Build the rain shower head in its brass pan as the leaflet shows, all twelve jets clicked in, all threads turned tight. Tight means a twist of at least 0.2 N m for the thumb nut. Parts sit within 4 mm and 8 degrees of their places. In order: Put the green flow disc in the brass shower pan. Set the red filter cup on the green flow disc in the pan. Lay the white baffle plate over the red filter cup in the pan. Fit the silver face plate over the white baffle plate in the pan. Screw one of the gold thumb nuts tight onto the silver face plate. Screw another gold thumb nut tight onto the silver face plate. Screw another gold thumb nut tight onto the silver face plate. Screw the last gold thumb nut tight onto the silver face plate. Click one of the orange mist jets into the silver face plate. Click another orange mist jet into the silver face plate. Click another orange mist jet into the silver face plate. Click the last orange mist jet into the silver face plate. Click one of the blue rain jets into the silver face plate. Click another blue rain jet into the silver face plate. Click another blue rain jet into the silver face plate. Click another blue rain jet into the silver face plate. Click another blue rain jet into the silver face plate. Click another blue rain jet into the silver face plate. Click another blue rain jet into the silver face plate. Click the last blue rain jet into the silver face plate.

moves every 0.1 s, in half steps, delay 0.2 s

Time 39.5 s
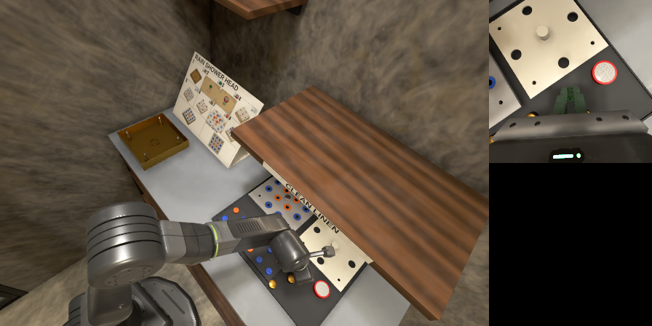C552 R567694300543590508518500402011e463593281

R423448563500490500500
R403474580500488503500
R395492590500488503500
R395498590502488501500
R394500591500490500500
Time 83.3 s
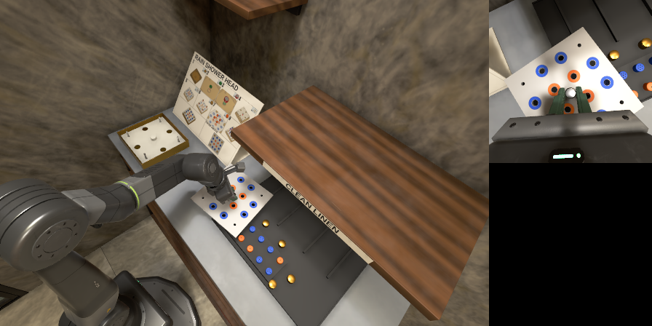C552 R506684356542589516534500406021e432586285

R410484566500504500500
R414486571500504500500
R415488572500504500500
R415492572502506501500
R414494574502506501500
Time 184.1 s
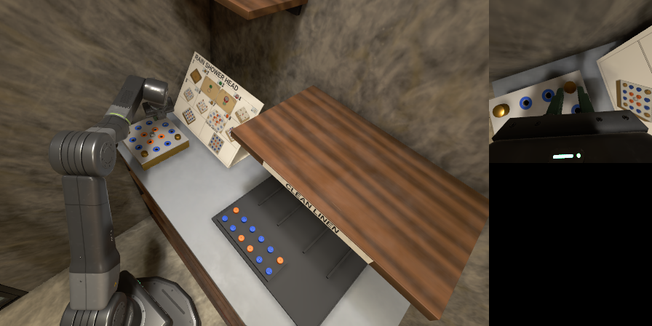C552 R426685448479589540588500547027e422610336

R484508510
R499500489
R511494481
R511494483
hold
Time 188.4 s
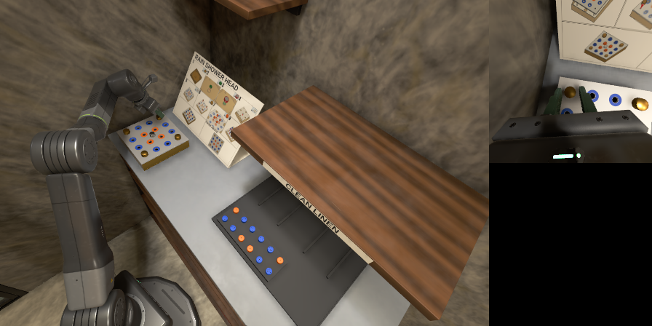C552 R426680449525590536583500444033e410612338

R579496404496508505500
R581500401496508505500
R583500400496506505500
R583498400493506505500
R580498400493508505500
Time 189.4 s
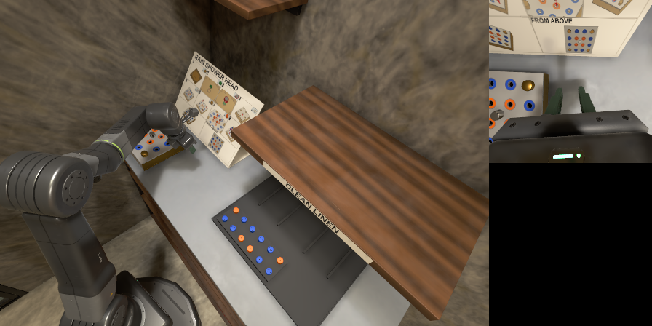C552 R467679400521594527575502434030e426591304

R581498401495506503500
R581498401495508503500
R581500401495508503500
R581500401495508503500
R580500403495508503500
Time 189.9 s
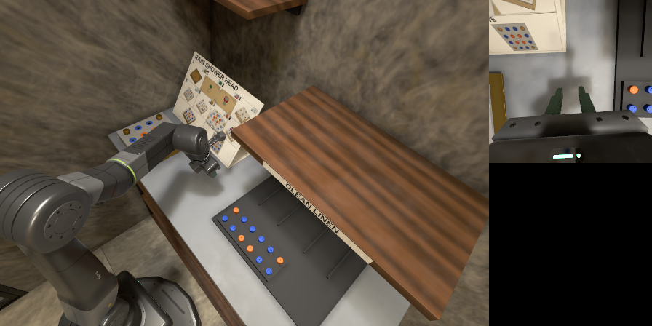C552 R489679373519596521571502429030e431587291

R576506407493506502500
R568512416493506502500
R553516437496506502500
R536516457497504500500
R518508479
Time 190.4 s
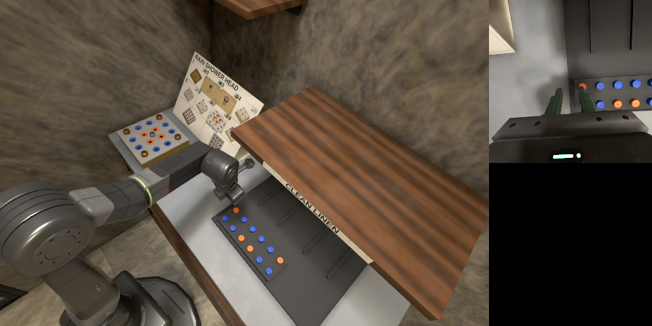C552 R509681349516597516566501425030e436586284

R504502493
hold
hold
hold
hold
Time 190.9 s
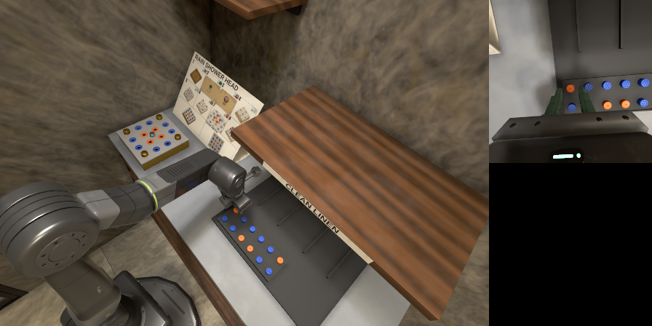C552 R512683345517598514565500424030e438586284

hold
R499500502
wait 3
R497518497
R497536495
R498540496
R498532499
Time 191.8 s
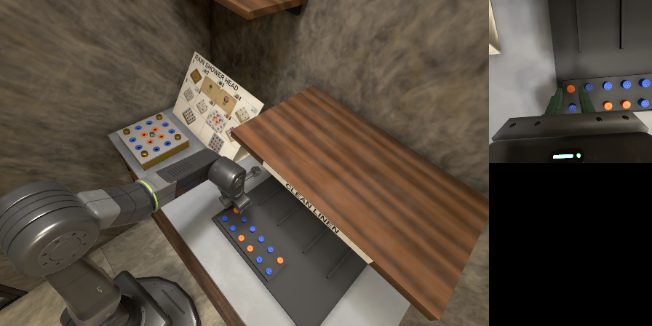C552 R512685346517598514565500424030e438586285

R498522499
R498514499
R498506499
hold
R500498500500500500470
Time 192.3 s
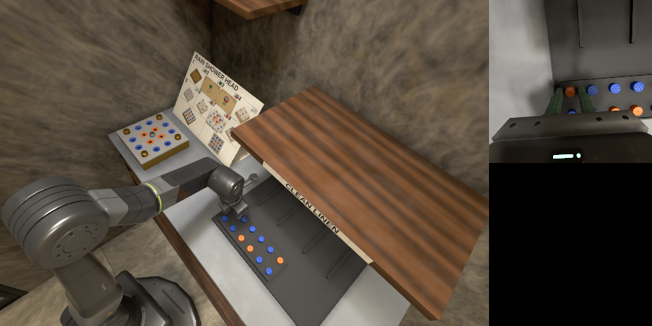C552 R512693345517598514565500424030e440587287

hold
hold
hold
hold
hold
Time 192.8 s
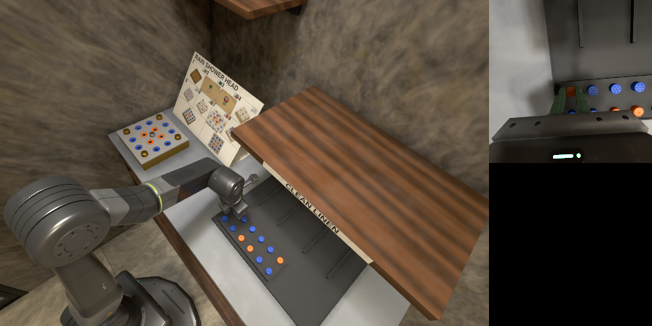C552 R512693345517598514565500424018e441587288

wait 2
R498482499
R494462500
R477438515
R456428533
R429444555
R411470571
R400488581
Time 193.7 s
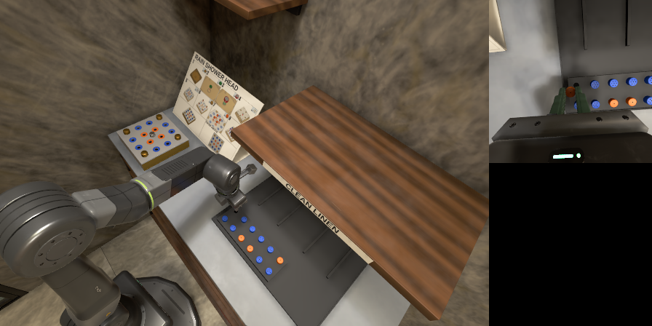C552 R507682349517598514565500424018e436586283

R399496582502498501500
R397500581
R397500581
R396500582
R399500582
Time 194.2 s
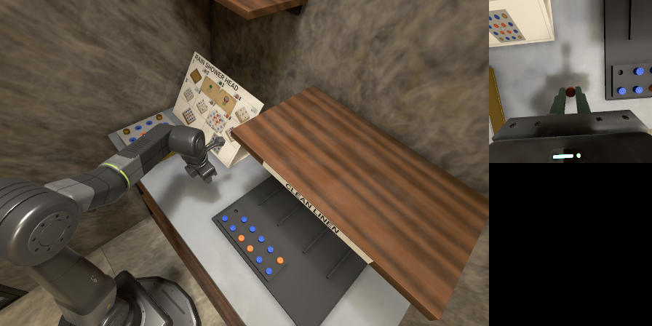C552 R484677367517598514566499425018e429586287

R397502581
R397500581
R397500581502498501500
R399500582
R400500581
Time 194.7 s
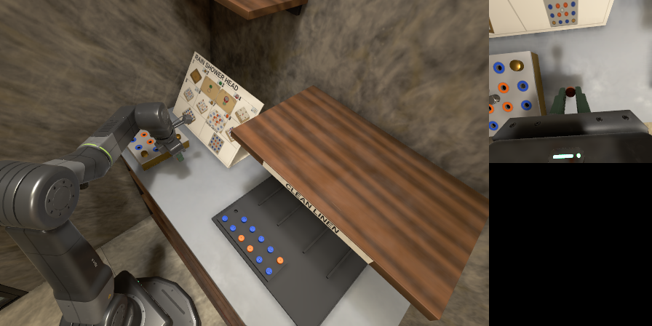C552 R454677392517598514566499425018e424589299

R400500581
R402498579
R405500575500498500500
R424506559
R445512543
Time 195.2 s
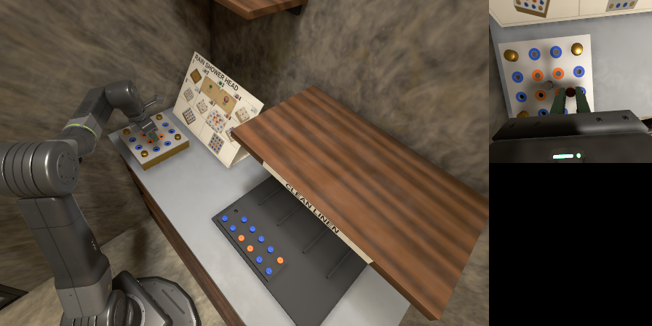C552 R427678414517598514566500425018e414597316

R472516521
R492520504
R503512497
hold
hold
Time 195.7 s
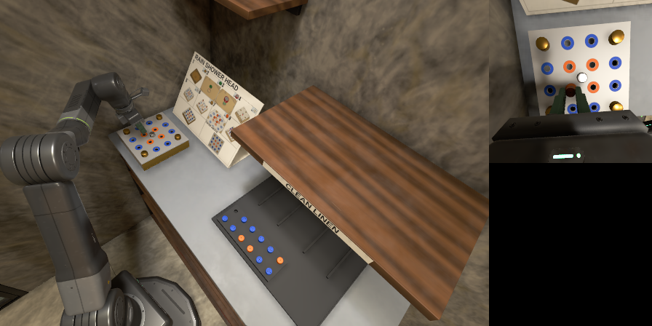C552 R414681424517598514567499426018e408603325

hold
R500498497
hold
R501498496
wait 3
R501500498
R501502498
R501506498
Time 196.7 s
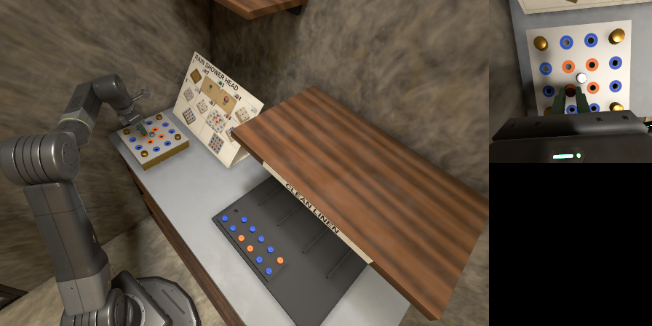C552 R415682424517598515567500426018e408603325

R500510497
R500512497
R500510497
hold
R501500498
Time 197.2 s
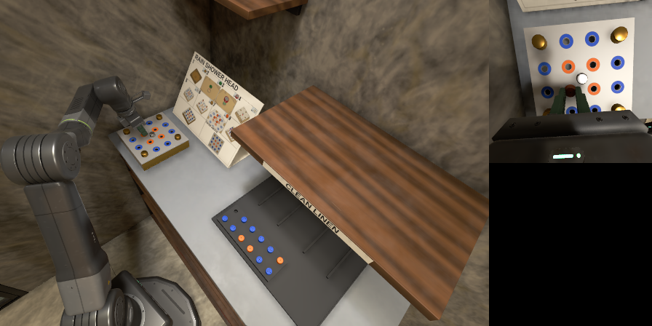C552 R415684424517598514567500426018e408603326

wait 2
R501506498
R501514498
R501518498
R501522498
hold
R501520498
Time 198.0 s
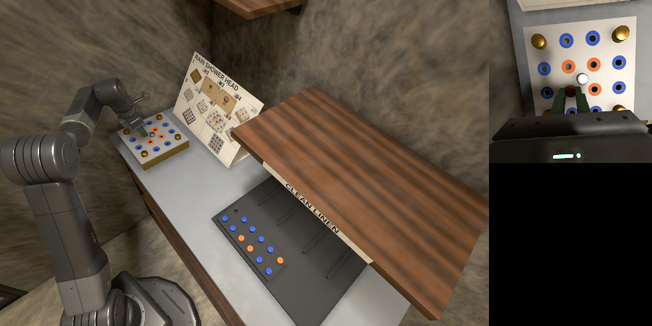C552 R415685424517597516567500426018e408603326

R501508498
R501496498
R501494498
hold
hold
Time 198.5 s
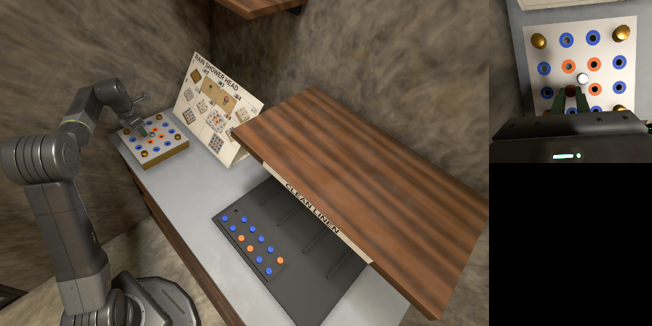C552 R414685424517597515567500426018e408604326

R501492498500500500512
hold
hold
hold
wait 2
R500500497
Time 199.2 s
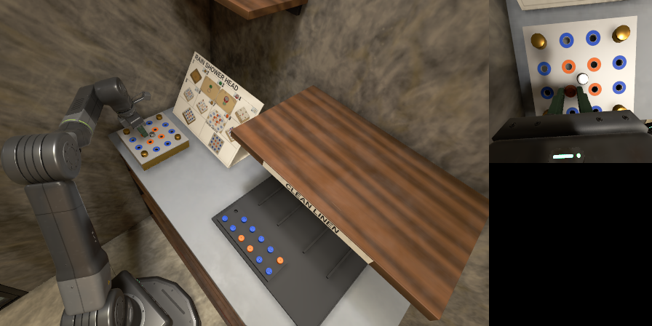C552 R415685424516598514567500426031e408603326

hold
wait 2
R500486497
R506472492
R531474466500500503500
R561484437499500504500
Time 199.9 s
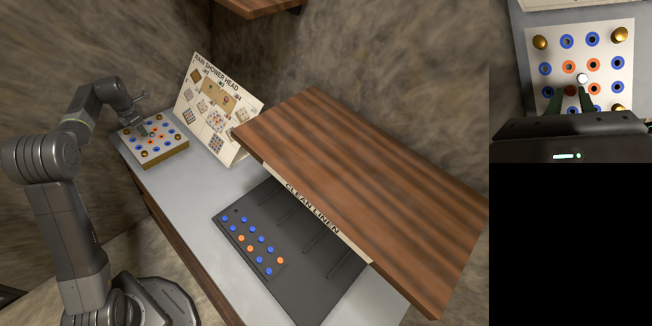C552 R415683424517598514567500426030e408603326

R582490415497500503500
R590496406496500505500
R594498401496502505500
R596498403496502505500
R596498403495500503500
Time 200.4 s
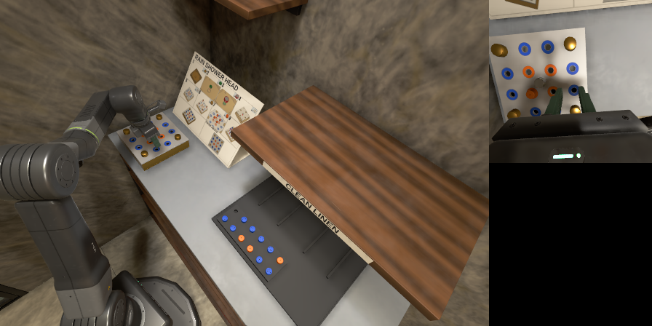C552 R431680408513598513567500426030e416594312

R594500401495500503500
R594500401495502503500
R596498403495502503500
R596498403496500505500
R596498403496500505500
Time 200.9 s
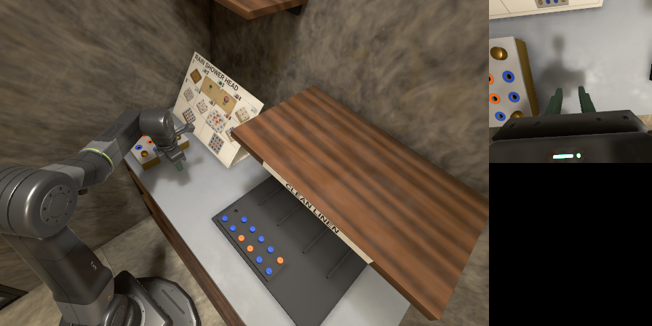C552 R459680379509599509566501425030e425587295

R596500403495502503500
R594500404495502503500
R594498404495500503500
R596498403495500503500
R597500404
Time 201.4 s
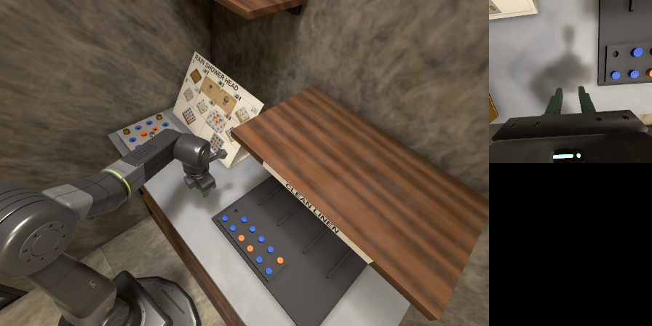C552 R484680353504600505566501425030e430585283

R596500406496502502500
R590506409495502503500
R584512416495500503500
R566516435496500502500
R546516455496500502500
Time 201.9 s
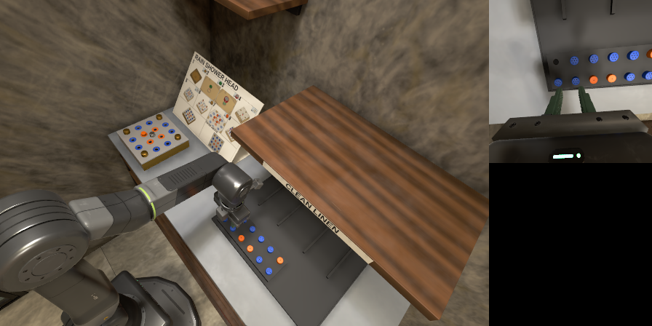C552 R508681328501600502565501424030e436585280

R524510478
R508502494498500499500
hold
hold
hold
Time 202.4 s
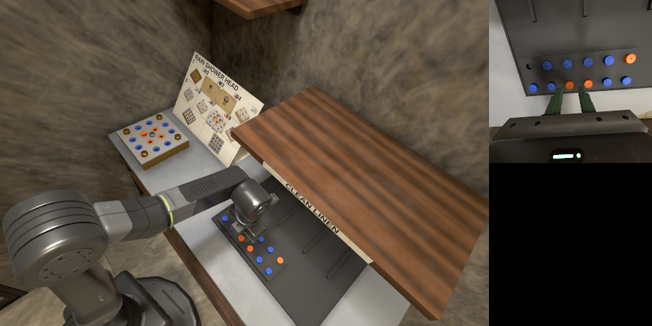C552 R517684320500600500565500424030e443586281

hold
R499500502
R497500503
hold
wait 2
R497518497
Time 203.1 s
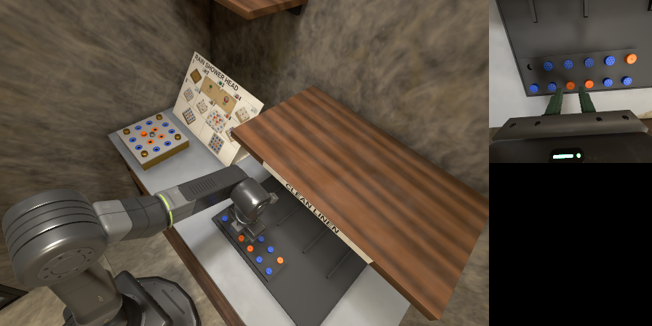C552 R517684321500600500565500424030e442586281

R497536497
R497540497
R498532499
R498522499
R498514499
hold
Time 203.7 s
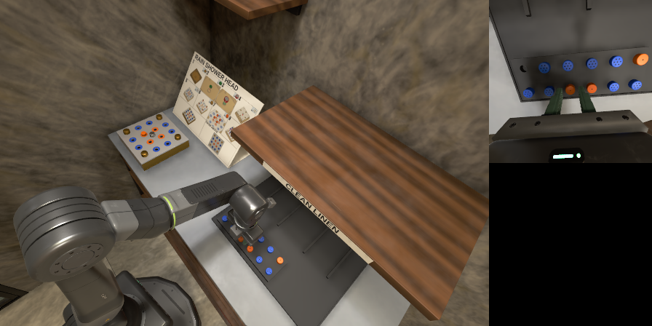C552 R516692320500600500565500424030e445587283

hold
R500498500500500500469
hold
R498500499
hold
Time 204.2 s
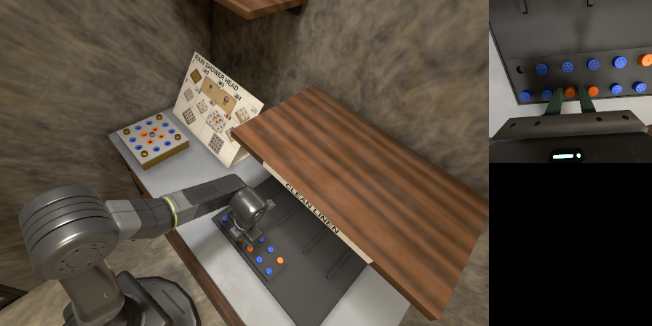C552 R517693320500600500565500424030e446588284

hold
hold
R498482499
R495462503
R476442522
R451434545
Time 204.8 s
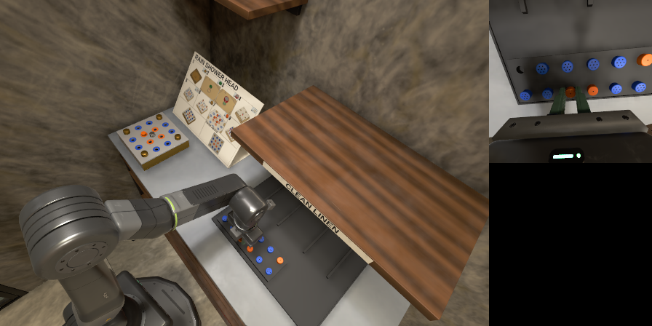C552 R517692320500600500565500424018e445587283

R426444569
R410466584
R402486590
R401496592
R400500593502498501500
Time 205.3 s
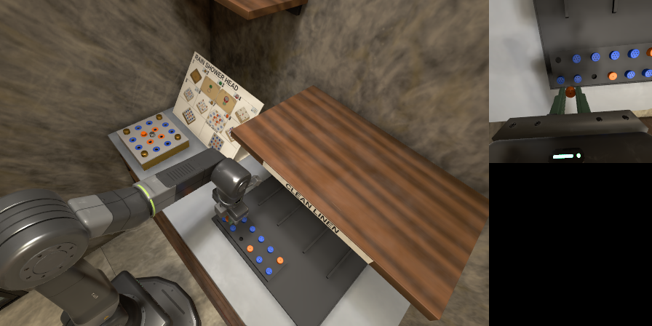C552 R502679334500600500565500424018e435585280

R401500595
R403500596
R405500600
R408502603
R412502607
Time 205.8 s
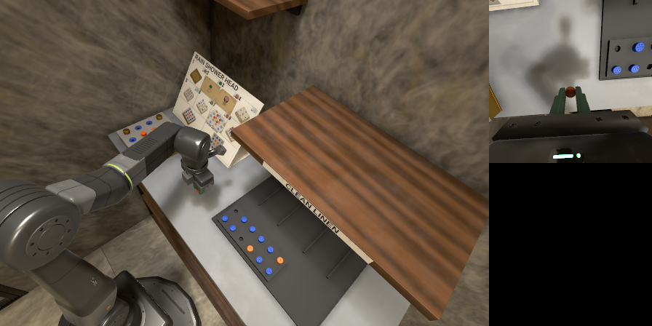C552 R476678359501600500566500425018e430586286

R418502609
R420502610
R423500613
R423500613502498501500
R424500611
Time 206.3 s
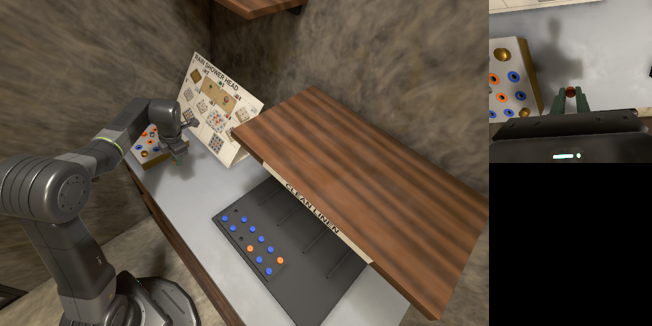C552 R455678384500600500566500425018e426591304

R424500611
R427500611
R429502605
R442508584
R460512560
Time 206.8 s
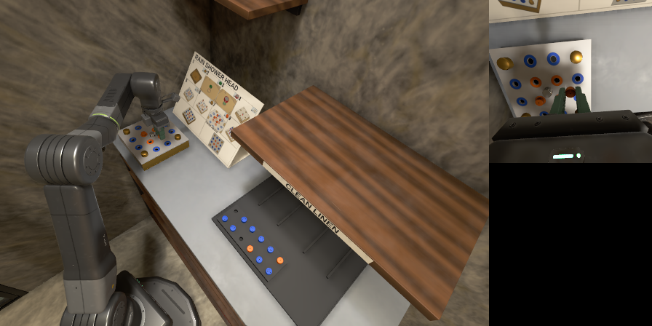C552 R433678418500600500567500425018e419603327

R480516530
R494520508
R500514497
hold
hold
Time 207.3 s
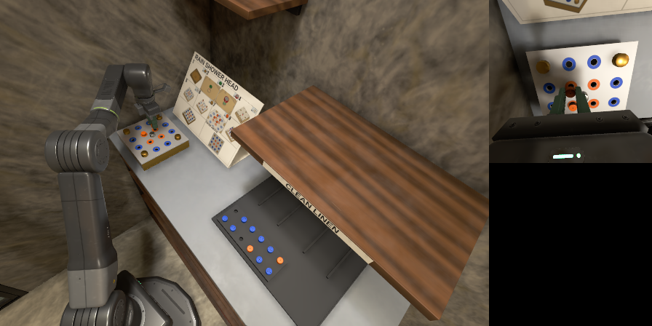C552 R423682432500600500567500425018e415614340

hold
hold
hold
R504496495
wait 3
R500500497
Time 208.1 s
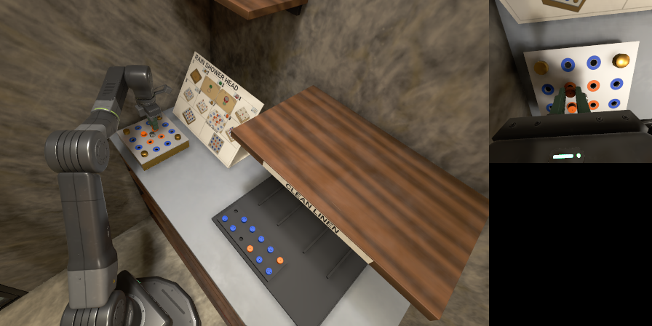C552 R424683432500600500567500425018e415614340

R500502497
R500506497
R501510498
R501510498
R500510497
hold
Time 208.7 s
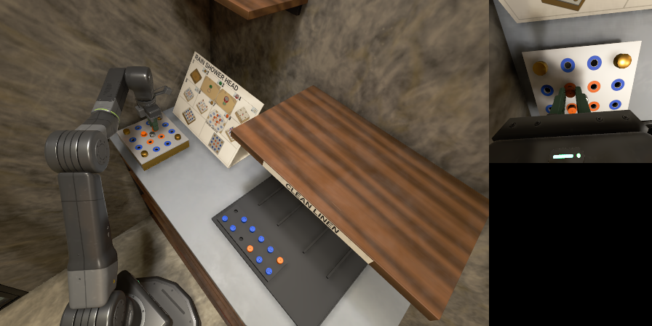C552 R424684432500600500567500425018e415614340

R500500497
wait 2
R500508497
R500514497
R500520497
R500524497
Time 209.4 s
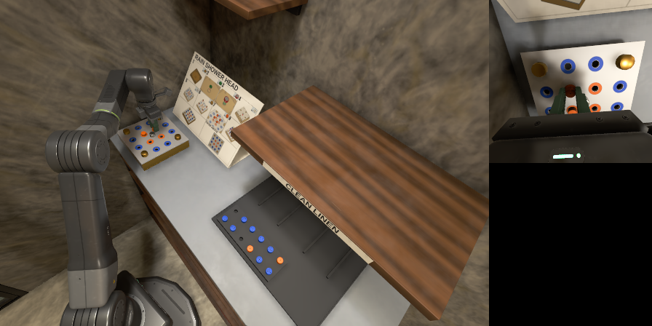C552 R424686432500600501567501425018e415614340

R500524497
R500522497
R498508496
R498496496
R498492496
hold
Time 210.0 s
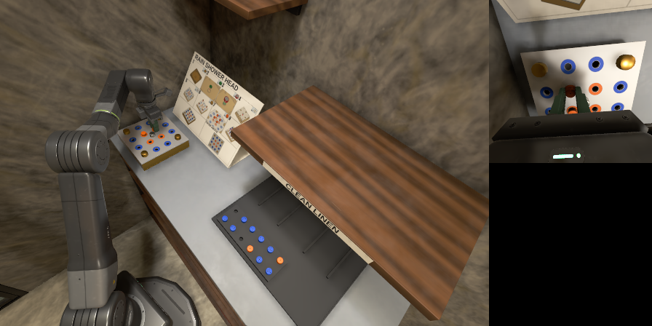C552 R424686432500600501567501425018e415614340

hold
R501492496500500500511
hold
hold
hold
R500494497
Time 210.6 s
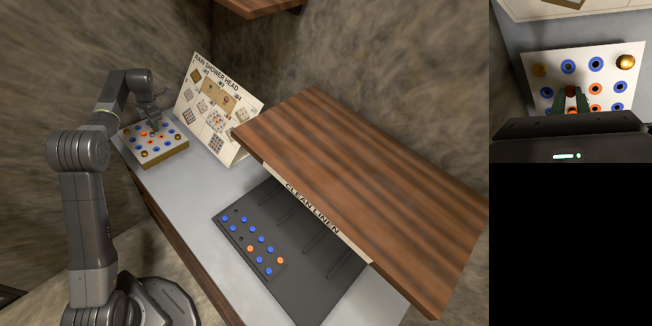C552 R424686432500600500567500425019e415614340

hold
hold
hold
R500482497
R505468491
R527470465
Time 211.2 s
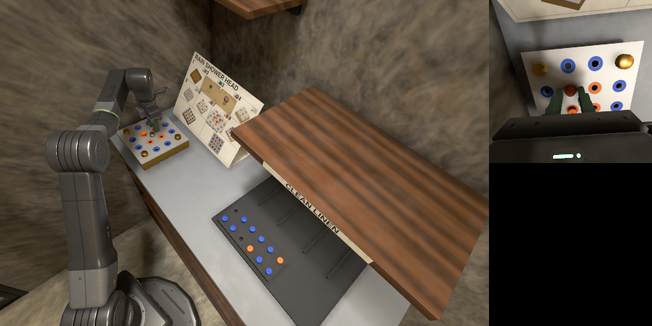C552 R424685432500600500567500425029e415614340

R554484433
R573490410501500498500
R581496401
R584498398501500498500
R585498396501500498500
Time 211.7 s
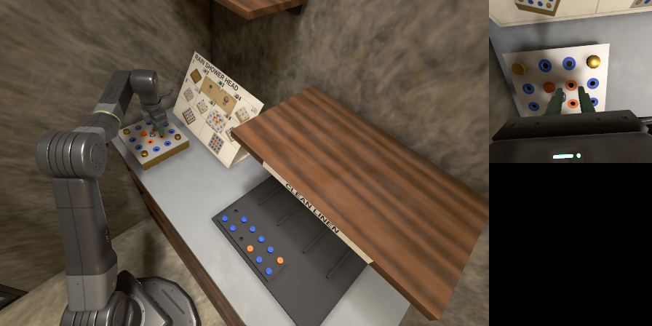C552 R434680420500600501566500425029e420605329

R585496396
R585498396500500497500
R585498396
R585498396500502497500
R584498398503502497500
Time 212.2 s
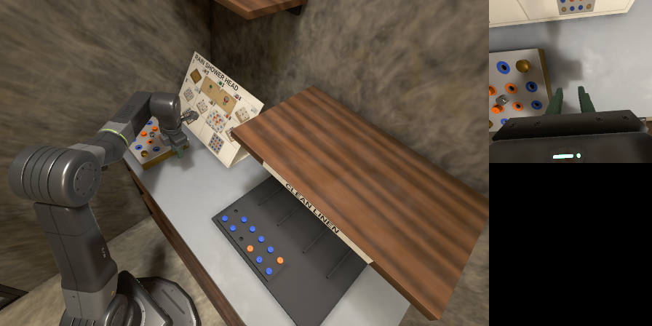C552 R456680393501600502567501425029e428593308

R584498398
R585498396500500497500
R585498396
R585498399500500497500
R585498399
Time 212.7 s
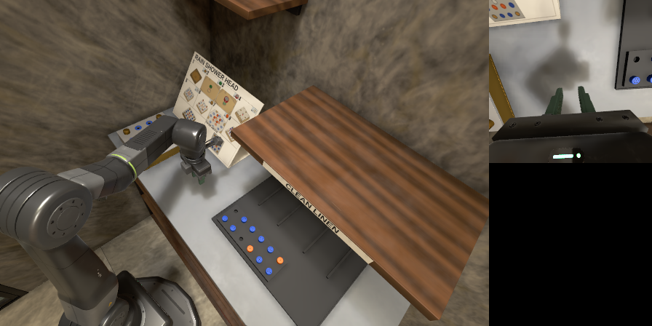C552 R479680366503600503566501425029e432587291

R585498399500500497500
R584500398500502497500
R585498399
R585500399501500498500
R581506404501500498500
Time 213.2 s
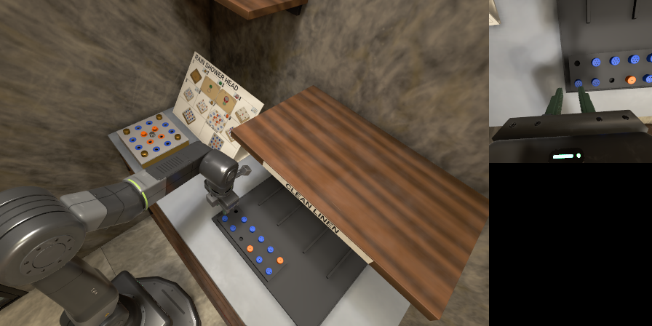C552 R502680338504600504566500425029e434585281

R574510413500500497500
R557514433
R540514456500500497500
R521510478
hold
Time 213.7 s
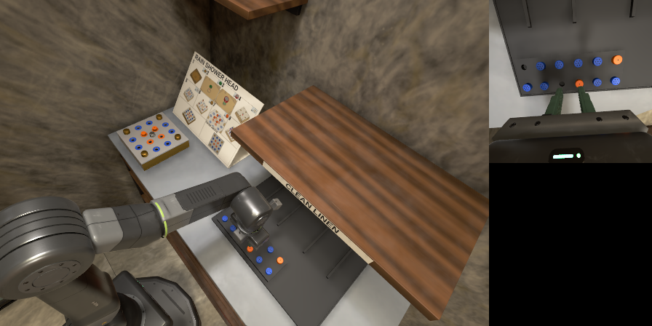C552 R521682315505600505566501425029e441586278

hold
hold
R500498500
hold
R499500502
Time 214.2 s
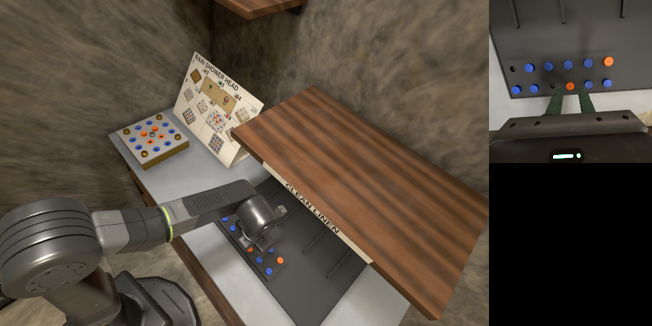C552 R524684312506600506566500424029e442586278

hold
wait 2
R497516500
R496534499
R498540499
R498534499
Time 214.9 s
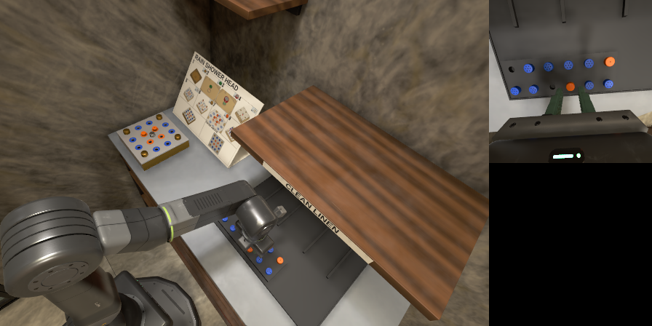C552 R524686312506600505566500424029e443586278

R498522499
R498514499
hold
hold
R499498502500500500470
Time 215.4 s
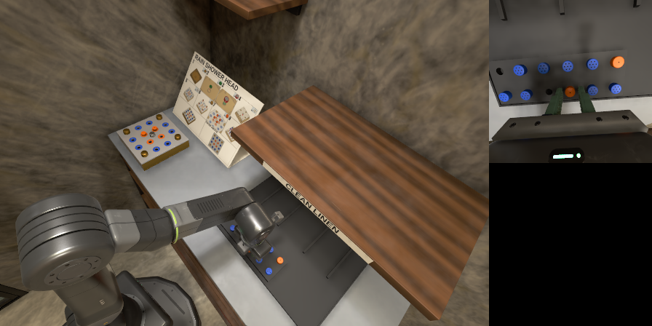C552 R524693312506600505566500424029e446587280

hold
hold
hold
hold
hold
hold
